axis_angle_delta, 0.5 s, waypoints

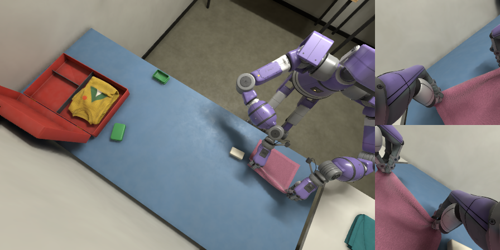R 596 -72 857, 22 7 -97, 97 3 22, 2, tips 15 36 125, 23 52 126, 5 53 126, -13 47 122. L 628 124 885, 24 -9 -97, -96 16 -25, 0, tips 12 -40 124, 21 -44 123, 2 -53 126, -13 -47 121. Base. Camera 961 -368 1899, -31 -12 -94, -56 83 8

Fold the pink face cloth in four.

right position: -2.5 0.2 0.8; rotation: -0.03 -1.00 -0.07 10.1; gripper: 0.0; thumb: 0.4 3.3 -1.5; index: -0.4 -2.2 -1.0; middle: 0.0 -1.0 -0.5; ring: 0.0 0.0 0.0
left position: -3.8 0.2 1.2; rotation: -0.05 -0.99 0.14 8.7; gripper: 0.0; thumb: 0.6 -3.0 -1.5; index: -0.3 1.5 -0.8; middle: 0.2 1.1 -0.6; ring: 0.0 0.0 0.0
base: 0.0 0.0 0.0
